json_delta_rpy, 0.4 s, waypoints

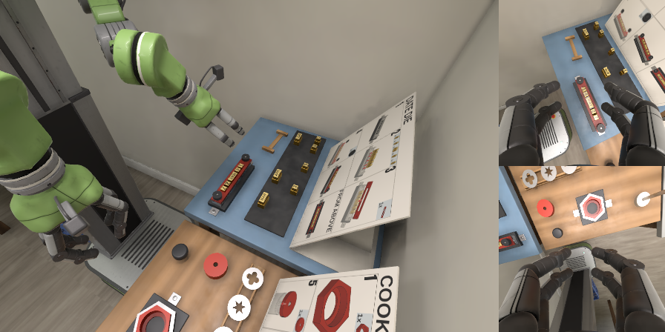R 425 -211 192, 4 3 -100, -24 -97 -4, 30, tips 18 -23 147, 18 22 146, -18 22 146, -18 -23 147. L 465 131 201, 23 53 -81, 91 -41 -1, 66, tips 18 41 147, 18 -41 147, -18 -41 147, -18 40 147. Base. Camera 730 -272 566, -30 62 -72, 89 45 2

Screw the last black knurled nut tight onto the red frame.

{"done": true}
